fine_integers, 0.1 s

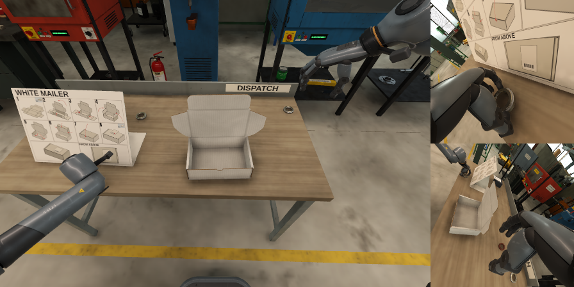R 600 -299 1150, 2 0 -100, 50 87 1, 66, tips 17 5 123, 27 88 125, 6 88 124, -16 88 121. L 495 478 806, 1 -1 -100, -52 -86 0, 30, tips 16 -14 110, 27 -77 110, 6 -44 66, -13 -40 59. Base. Head 0 50. Camera 128 1 1465, 64 0 -77, 0 -100 0
59958,-29938,114987,8089,30181,31,6599,1651,544,12344,2731,8796,12496,560,8789,12429,-1629,8825,12118,49499,47753,80578,30216,-8400,111,3014,1643,-1405,11006,2675,-7737,10993,560,-4401,6614,-1328,-4030,5869,0,0,0,0,8722

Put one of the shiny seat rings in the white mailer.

59888,-29970,115005,8088,30175,40,6619,1649,581,12347,2708,8742,12452,560,8792,12433,-1621,8777,12116,49518,47762,82662,30275,-8422,161,1555,1799,-2474,10874,2573,-6716,10669,560,-4400,6402,-1324,-4111,5793,-4,0,3,7,8722
